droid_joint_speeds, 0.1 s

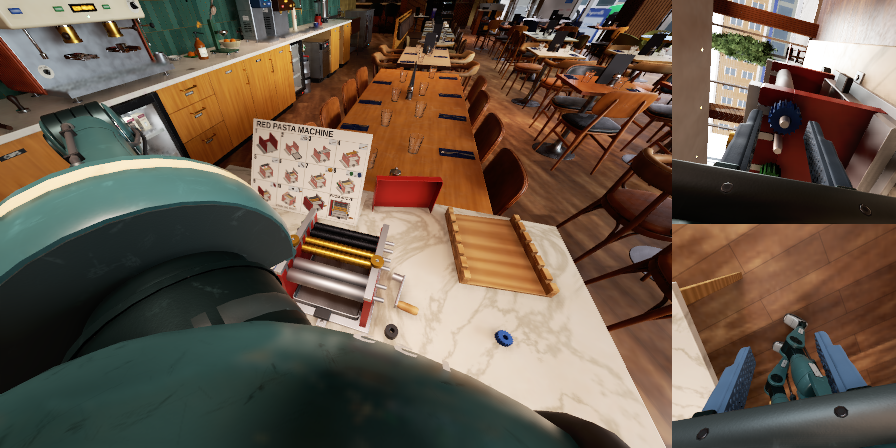R joints 76 107 -69 131 -81 95 -100, 256 -425 253, -3 0 -100, -82 -57 3, 59. L joints 46 95 -131 93 27 88 -86, 159 383 119, 51 -86 0, 0 0 -100, 41. Torso joints 492. Base. Head 48 46. Camera 83 60 571, 46 52 -72, 75 -66 0

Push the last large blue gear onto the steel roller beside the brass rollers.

[0.04, -0.01, -0.05, 0.00, -0.02, 0.00, 0.00, 0.47, -0.72, 0.18, 1.23, -0.27, -0.67, 0.43, 0.99, 0.62, 0.004, 0.000, 0.000, 0.00, 0.00, 0.00]
